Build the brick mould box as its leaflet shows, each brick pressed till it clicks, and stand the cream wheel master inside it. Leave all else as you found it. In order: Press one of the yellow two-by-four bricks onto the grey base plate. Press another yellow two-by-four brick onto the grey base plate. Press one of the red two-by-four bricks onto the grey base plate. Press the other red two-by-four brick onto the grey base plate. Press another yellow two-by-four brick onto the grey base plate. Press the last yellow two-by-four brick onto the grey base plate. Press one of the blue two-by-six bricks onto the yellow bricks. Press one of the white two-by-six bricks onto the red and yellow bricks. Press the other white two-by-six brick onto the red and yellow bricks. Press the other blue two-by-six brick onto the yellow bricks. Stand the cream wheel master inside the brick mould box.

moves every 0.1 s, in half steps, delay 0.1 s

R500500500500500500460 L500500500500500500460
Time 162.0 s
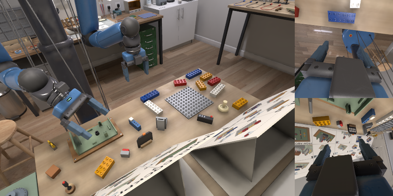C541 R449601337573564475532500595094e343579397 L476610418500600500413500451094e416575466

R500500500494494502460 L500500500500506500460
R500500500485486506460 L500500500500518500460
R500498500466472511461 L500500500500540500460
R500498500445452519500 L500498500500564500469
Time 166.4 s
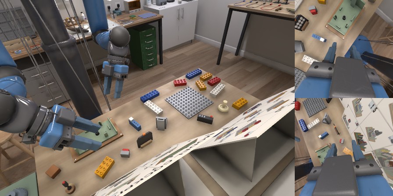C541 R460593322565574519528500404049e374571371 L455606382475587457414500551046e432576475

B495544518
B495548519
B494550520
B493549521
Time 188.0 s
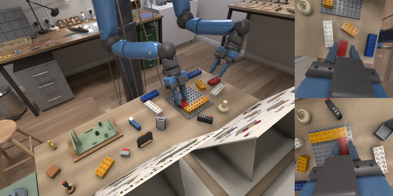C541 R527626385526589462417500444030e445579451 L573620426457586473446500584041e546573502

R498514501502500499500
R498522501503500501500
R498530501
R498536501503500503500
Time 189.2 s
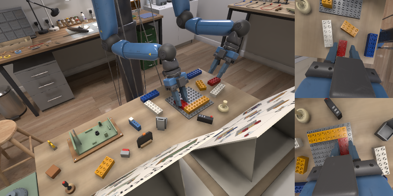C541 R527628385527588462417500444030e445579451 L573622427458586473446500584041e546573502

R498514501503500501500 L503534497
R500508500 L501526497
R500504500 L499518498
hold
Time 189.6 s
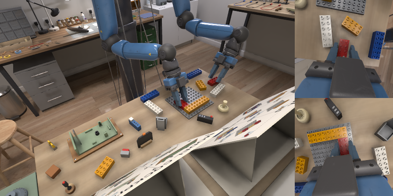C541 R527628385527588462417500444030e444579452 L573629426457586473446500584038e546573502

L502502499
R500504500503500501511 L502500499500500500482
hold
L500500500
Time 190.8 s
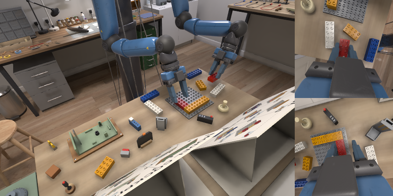C541 R522618380524589461414501449050e445579452 L571621424461587468437500577030e544574504

R428476433498528501500 L476488477500464500500
R427476431500530500500 L478492476500464500500
R427476431498530501500 L478494476498464501500
R427480431498530501500 L479496478500464500500
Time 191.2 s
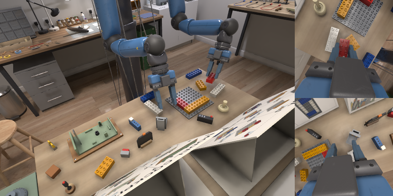C541 R504612363514588455404501472050e449579451 L566619418473587458416500554030e537577508

R426484430498530501500 L479498478500464500500
R427488431498530501500 L479498478500464500500
R427490431498530501500 L479498478498464501500
R427492431499530503500 L479498478498462501500
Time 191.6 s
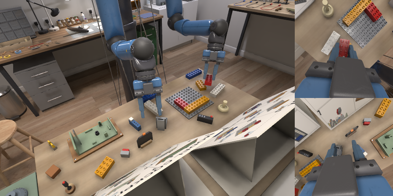C541 R490609350505588453400501491050e452579447 L562618413484587453405500532030e533577511

R427496431501528502500 L479500478500462500500
R427500431498528501500 L480500480500464500500
R428510433498530501500 L478500481500464500500
R428518433498530501500 L478500481500464500500
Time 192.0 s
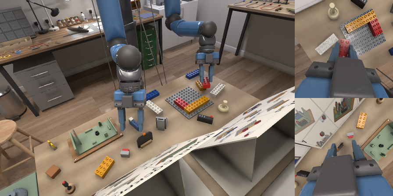C541 R473609335494588453401500513050e455579438 L557618409498586450400500504030e530578512

R428524433498530501500 L480500480500464500500
R428526433498530501500 L480500480500464500500
R430528434499528503500 L478502481500464500500
R434528439499526503500 L478502481500464500500
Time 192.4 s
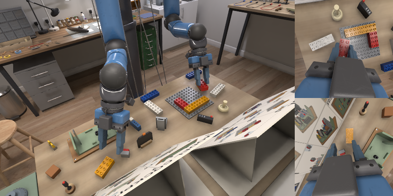C541 R455615318482588455408500538050e456576422 L551618404514587452404501472030e528578510

R454528458500520500500 L478500481498464501500
R474526476500512500500 L478502483500464500500
R488516490 L482502487500470500500
L488506492500478500500
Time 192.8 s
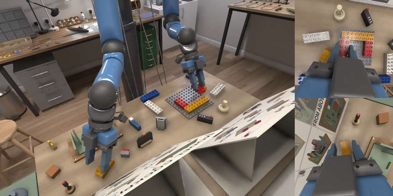C541 R448621311477588458412500548050e455574416 L547619400527586457414501448030e526576504

L494520496501488502500
L497532499
L500530500498498501500
L500520500
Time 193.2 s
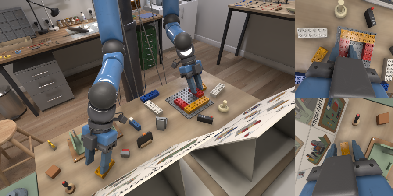C541 R448620311477588458412500547050e455574416 L546624399529586458418500443030e526576503

hold
L501502502
hold
hold
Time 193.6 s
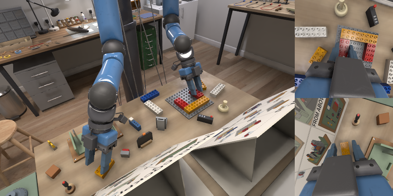C541 R448620311477588458412500547050e455574416 L546626399529586458418500443030e526576503

L500502500
L501504497
hold
hold
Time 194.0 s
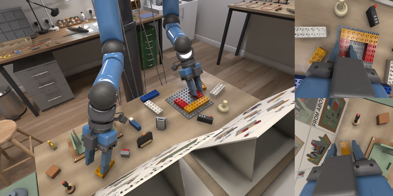C541 R448620311477588458412500547050e455574416 L546626399529586458418500443030e526576503

L501504502
L501508502502500499500
L500514500
L498522501503500501500
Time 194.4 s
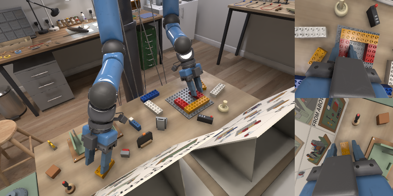C541 R448620311477588457412500547050e455574416 L546627399529586459418501443030e526576503

L499528503
L499534503503500503500
L499534503506500504500
L499538503
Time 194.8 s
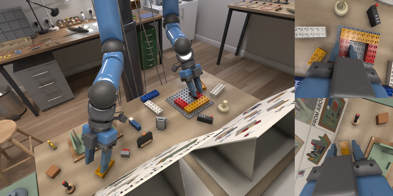C541 R448620312477587457412500547050e455574416 L546628399529586458418500443030e526576502

hold
hold
hold
hold
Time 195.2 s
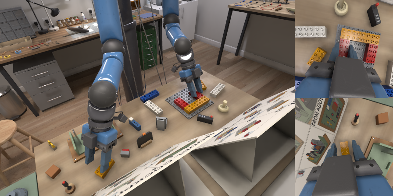C541 R448620312477587457412500547050e455574416 L546628399529586459418500443030e526576502

R502514495500500500500 L499530503503500503500
R502528495500500500489 L499524503
R503536497 L500518500503500501500
R503532497 L500514500
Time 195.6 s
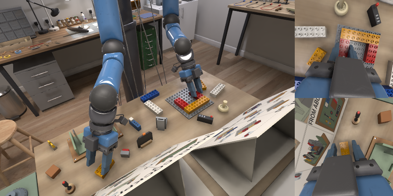C541 R448625311477587457412500547050e455574416 L546628399529586458418500443030e526576503

R501526497 L500508500
R499518498 L500504500
R499508498
hold
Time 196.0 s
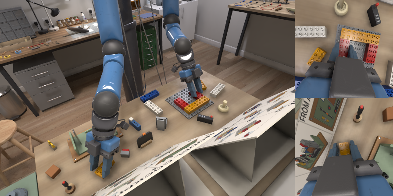C541 R448629311477587457412500547039e455574416 L546628399529586459418500443030e526576503

hold
R501500502500500500481 L500502500502500499511
hold
hold
hold
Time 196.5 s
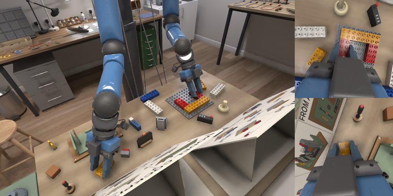C541 R448629311477587457412500547039e455574416 L546628399529586459418501443041e526576503

hold
R500500500
R500496500500500500490 L499496503500500500509
R500476500500500500490 L499472503
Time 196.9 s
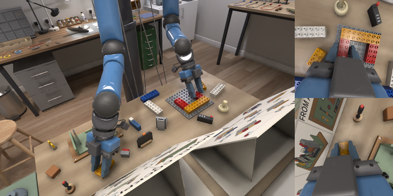C541 R448629311477587457412500547030e455574416 L546628399529587459418501443048e526576502

R503452503500496500500 L501450502
R514444514500486500500 L505458507500506500500
R525446527500478500500 L510480515500512500500
R535450536500470500500 L517492528501520502500
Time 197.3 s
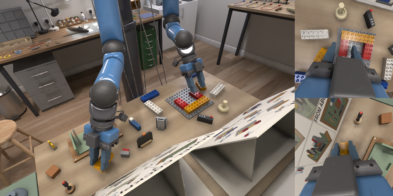C541 R451618314481587455408500538030e455575420 L547620400527587458415501447050e526577505

R538454539500464500500 L524494536501528502500
R539468541500462500500 L526496539500530500500
R539482541500462500500 L526498539500530500500
R539488541500464500500 L524500540500530500500
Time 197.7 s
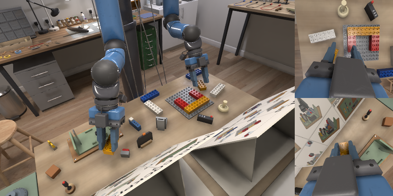C541 R459610322493587452401500514030e454577427 L552619408518587454407500464050e527578512

R541488540500464500500 L522502536500528500500
R541488540502462499500 L516504526500522500500
R540488543502462499500 L510506515500512500500
R540490543500462500500 L505502507500504500500
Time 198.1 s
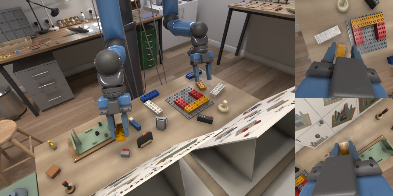C541 R469607333509587452402500482030e454579437 L556620415509587451401500483050e527579519

R539490541500464500500 L501500502500502500500
R540492543500464500500
R540494545500462500500
R538498543501462497500
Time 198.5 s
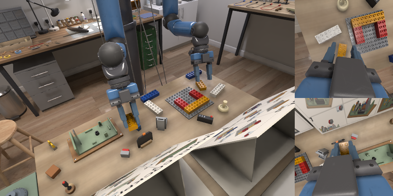C541 R477606341520587456409499458030e453579441 L557620415508587451401500484050e527579519

R538500543501464497500
R538504543500464500500
R540506545500462500500
R540506545500462500500
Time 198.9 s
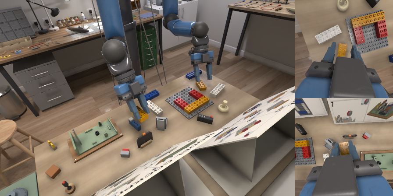C541 R485606351532587463425500434030e452579447 L557620415508587451401500484050e527579519

R539504545500462500500
R537506546502464499500
R537506546502464499500
R539508545500462500500
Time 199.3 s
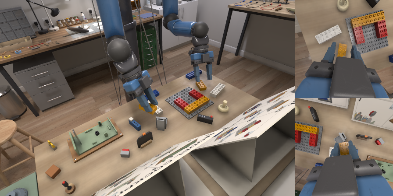C541 R495607362542588476450500413030e451579451 L557620415508587451401500484050e527579519

R537510546500462500500
R537512546502462499500
R537512546502464499500
R537510546500464500500
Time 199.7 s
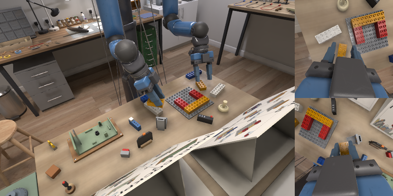C541 R504610372547588489477500403030e450579452 L557620415508587451401500484050e527579519

R535512547500462500500
R535512547499462498500
R535512547501464497500
R535512547502464499500
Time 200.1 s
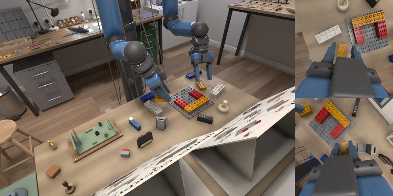C541 R512613383549587503506500400030e450579452 L557620415508587451401500484050e527579519

R534512545500462500500
R534512545500462500500
R534512545500464500500
R533512547500464500500
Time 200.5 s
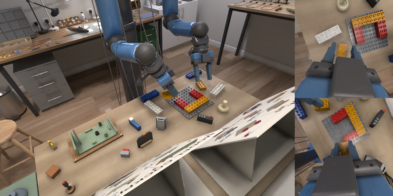C541 R519616393546587516534500406030e450579450 L557620415508587451401500484050e527579519

R532512546500464500500
R527512537502470499500
R519516527502476499500
R510528515500486500500
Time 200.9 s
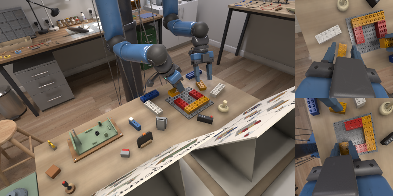C541 R525619402540587527555500417030e452579447 L557620415508587451401500484050e527579519

R504536505
R500530500
R498520501
hold
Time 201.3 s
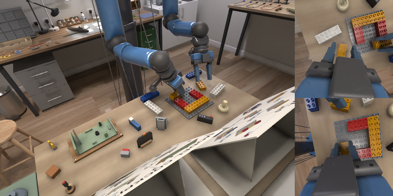C541 R526625402540587528557500418030e452579447 L557620415508587451401500484050e527579519

hold
hold
R503502497
R504504494499500498500
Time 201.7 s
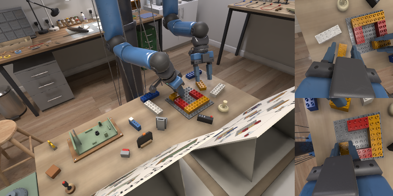C541 R526626402540587528557500418030e451579448 L557620415508587451401500484050e527579519

R502502495
R501502497
R502504499
R500506500
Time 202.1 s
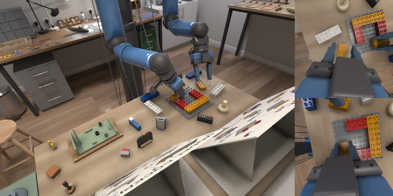C541 R526627401541587527557499418030e452579447 L557620415508587451401500484050e527579519

R500516500
R500524500
R500532500499500503500
R500534500
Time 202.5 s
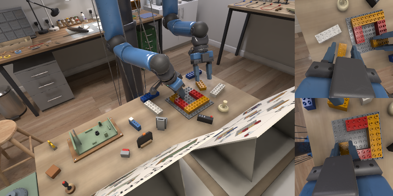C541 R527627401541587527557499418030e452579447 L556620416508587451401500484050e527579519

R500540500
R500540500
hold
R500530500
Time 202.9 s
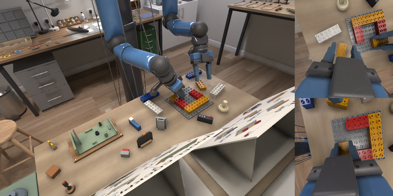C541 R526629401541587527557499417031e452579447 L556620416508587451401500484050e527579519

hold
hold
R500526500 L504516494
R500520500 L504530494500500500489
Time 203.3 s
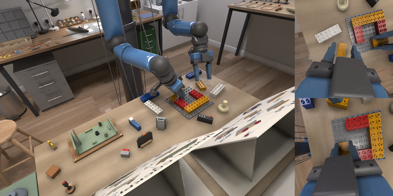C541 R526629401541587527557499418030e452579446 L556621416508587451401500484050e527579519

R500514500 L502534495
R500510500 L501532497
R500504500 L502528499
R500500500 L500520500
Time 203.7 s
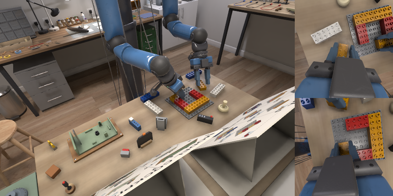C541 R526629401541587527557500418030e452579447 L557628415508587451401500484039e527579520

R500500500500500500500 L500508500
hold
hold
R500500500498500501510 L500500500500500500481
hold
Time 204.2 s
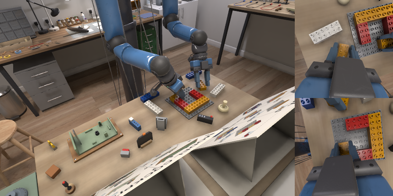C541 R526629401540587527557500418030e452579447 L557629415508587451401500484039e527579520

R500500500500500500500
hold
R500496500500500500509 L500498500500500500490
R500468500 L498482501500500500490
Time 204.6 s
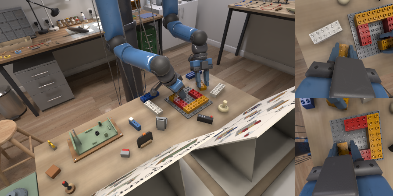C541 R526629401540587527557500418047e452579447 L557629415508587451401500484030e527579520

R497444499 L497466499500502500500
R491452493498504501500 L490468495500512500500
R480470486500512500500 L482476492500522500500
R463480476501520502500 L477480490500530500500
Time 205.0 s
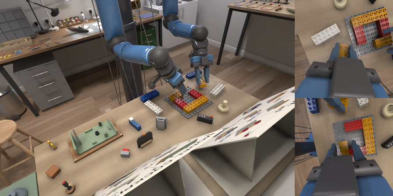C541 R524619400542587525553499415049e451579448 L555623414504587450400500493030e527579519

R448482464499528503500 L474482488500534500500
R440484461499534503500 L474482488501534502500
R439486459501534502500 L472484489501534502500
R439488457501534502500 L472486489500534500500
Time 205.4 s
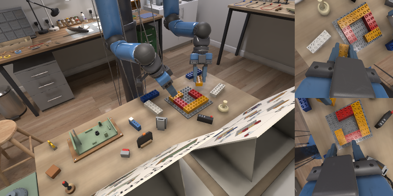C541 R512615391545588515531500405049e449579452 L549619412490587451402500519030e528578515

R439488457499534503500 L472490489500536500500
R439490459499534503500 L472494489500536500500
R438492459499534503500 L472498489500534500500
R437492458500532504500 L473500491500534500500
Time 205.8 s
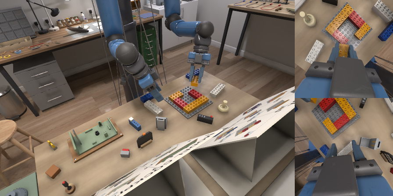C541 R500613383546589504508500400049e450579455 L543617409479587455409500542030e530578511

R442492460501530504500 L473500491500534500500
R460492472501522502500 L473502491500534500500
R477492483498514501500 L475502490500534500500
R489496493 L474504493501534502500
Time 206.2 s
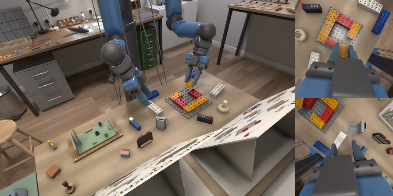C541 R488611375545589494488500401049e451579455 L537618407467587463425500567030e532576504

R497498499 L474504493501534502500
L478504493500528500500
L485506495500522500500
L492520497500512500500
